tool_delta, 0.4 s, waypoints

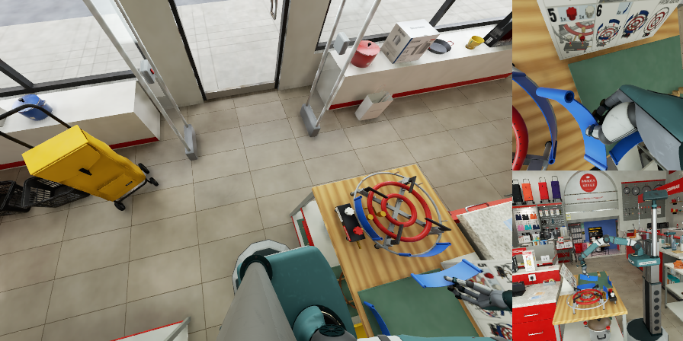R 714 758 -113, -57 69 45, 34 69 -63, 0, tips 15 33 124, 21 44 118, 4 44 115. Base. Head 77 66. Camera 921, 0 91 41, 100 0 0

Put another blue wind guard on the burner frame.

R549429508484475445501t503530487i498487491m502491493 B500500500
